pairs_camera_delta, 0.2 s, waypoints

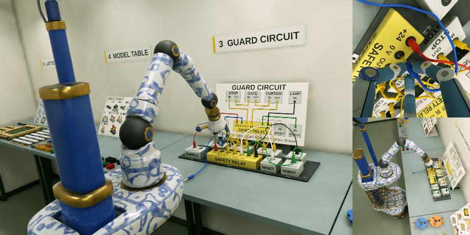R 224 116 1450, 30 77 56, 37 -64 68, 13, tips 0 -17 146, 12 4 146, -14 4 146. Base. Camera 1322, -12 -96 -24

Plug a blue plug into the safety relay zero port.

position x=-2 y=+3 z=-4 grip=-13 thumb thumb_x=+0 thumb_y=+1 thumb_z=+0 index index_x=-6 index_y=+0 index_z=-2 middle middle_x=+6 middle_y=-1 middle_z=-2 | base forward=+0 left=+0 turn_left=+0.0
